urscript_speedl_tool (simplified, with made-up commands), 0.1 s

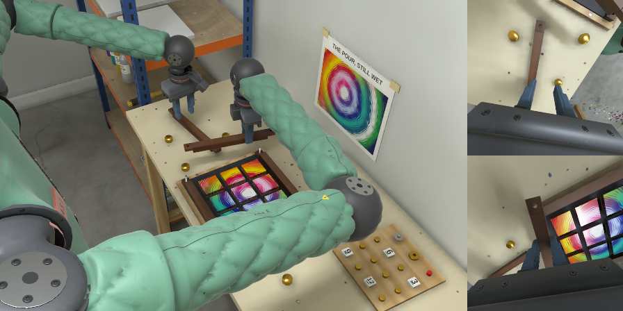R 32 918 1020, 1 100 0, 26 0 -97, 21. L -155 919 1132, -1 100 -1, -79 -1 -61, 35. Base. Camera 1029, -1 70 72, 100 1 0

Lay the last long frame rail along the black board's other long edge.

right: speedl(in_tool([-0.066, -0.038, 0.093, 0.01, -0.02, -0.62]), a=5)
right: rq_move(255)
left: speedl(in_tool([-0.005, -0.004, 0.000, 0.00, 0.00, 0.00]), a=5)
left: rq_move(173)
set_base([0.000, 0.000, 0.00])
